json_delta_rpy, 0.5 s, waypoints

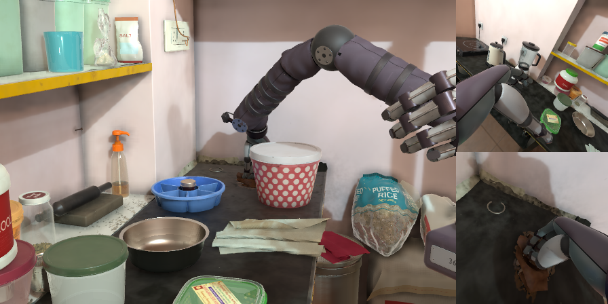R 161 -874 16, 24 -5 -97, -80 -57 -17, 0, tips 13 50 135, 22 47 141, 2 43 139, -12 42 136, -28 45 121. L 565 49 365, 13 -83 -54, -99 -12 -4, 114, tips 15 24 137, 21 -109 141, 4 -109 141, -13 -110 136, -28 -111 118. Camera 995 347 439, -52 -82 -23, -85 53 0

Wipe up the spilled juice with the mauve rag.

{"right": {"position": {"x": -21.4, "y": 31.5, "z": -2.3}, "rotation": {"roll": 0.1, "pitch": -0.1, "yaw": 0.0}, "thumb": {"thumb_x": 5.9, "thumb_y": 24.4, "thumb_z": -14.4}, "index": {"index_x": -3.2, "index_y": -21.1, "index_z": -11.0}, "middle": {"middle_x": 2.0, "middle_y": -7.6, "middle_z": -4.4}, "ring": {"ring_x": -0.1, "ring_y": 0.3, "ring_z": 0.2}, "little": {"little_x": 0.0, "little_y": -0.1, "little_z": 0.0}}, "left": {"position": {"x": 0.2, "y": 0.3, "z": -0.1}, "rotation": {"roll": -0.1, "pitch": -0.1, "yaw": 0.0}}}
